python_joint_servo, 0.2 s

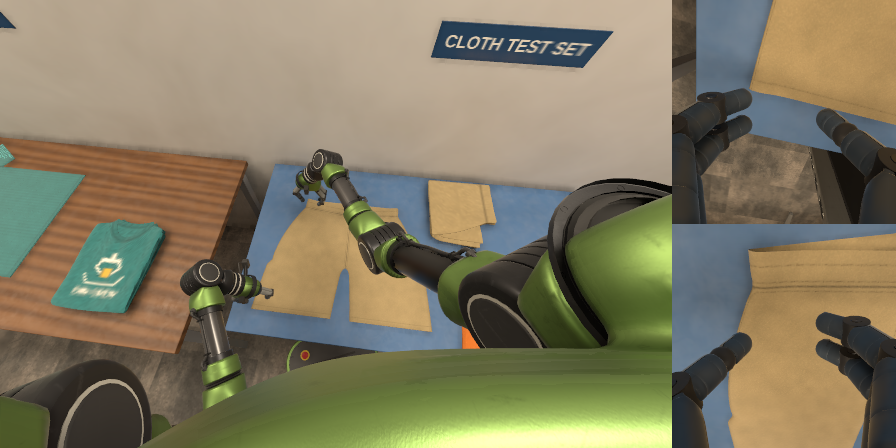R joints -9 28 59 36 -69 113, 652 -65 907, 0 0 -100, -37 -93 0, 50, tips 0 -34 145, 12 32 146, -12 32 146. L joints 7 -17 114 39 -108 79, 333 186 908, 0 0 -100, -21 -98 0, 50, tips 0 34 146, 12 -32 146, -12 -32 146. Torso joints 755. Base. Head -15 62. Camera 96 -16 1741, 45 -12 -88, -26 -97 0
right.servo_j([-0.163, 0.491, 1.037, 0.634, -1.196, 1.977])
right.gripper.move(0.050)
right.move_thumb(0.000, -0.034, 0.145)
right.move_index(0.012, 0.032, 0.146)
right.move_middle(-0.012, 0.032, 0.146)
left.servo_j([0.127, -0.303, 1.997, 0.689, -1.882, 1.386])
left.gripper.move(0.050)
left.move_thumb(0.000, 0.034, 0.146)
left.move_index(0.012, -0.032, 0.146)
left.move_middle(-0.012, -0.032, 0.146)
torso.move(0.755)
base.move(0.000, 0.000, 0.000)
head.move(-0.262, 1.081)

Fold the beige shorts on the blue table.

right.servo_j([-0.164, 0.492, 1.034, 0.634, -1.194, 1.977])
right.move_thumb(0.000, -0.035, 0.145)
right.move_index(0.012, 0.033, 0.146)
right.move_middle(-0.012, 0.033, 0.146)
left.servo_j([0.129, -0.303, 1.997, 0.689, -1.884, 1.385])
left.move_thumb(0.000, 0.034, 0.145)
left.move_index(0.012, -0.033, 0.146)
left.move_middle(-0.012, -0.033, 0.146)
torso.move(0.734)
